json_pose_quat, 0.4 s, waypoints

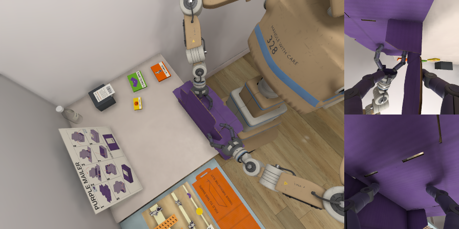R 385 -55 18, 16 49 -86, -95 32 0, 83, tips 0 -48 146, 0 52 146. L 385 105 104, 16 -88 -44, 97 23 -10, 59, tips 0 37 146, 0 -38 146. Base. Camera 603 254 971, -7 -34 -94, -92 39 -7
{"right": {"position": [0.385, -0.055, 0.018], "rotation": [0.217, -0.563, 0.782, 0.158], "gripper": 0.083, "thumb": [0.000, -0.048, 0.146], "index": [0.000, 0.052, 0.146]}, "left": {"position": [0.385, 0.105, 0.104], "rotation": [0.388, 0.505, 0.682, -0.361], "gripper": 0.059, "thumb": [0.000, 0.037, 0.146], "index": [0.000, -0.038, 0.146]}, "base": [0.000, 0.000, 0.000]}

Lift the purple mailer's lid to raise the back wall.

{"right": {"position": [0.384, -0.055, 0.011], "rotation": [0.213, -0.563, 0.783, 0.157], "gripper": 0.058, "thumb": [0.000, -0.039, 0.146], "index": [0.000, 0.035, 0.146]}, "left": {"position": [0.412, 0.149, 0.090], "rotation": [0.366, 0.519, 0.693, -0.341], "gripper": 0.057, "thumb": [0.000, 0.036, 0.146]}}
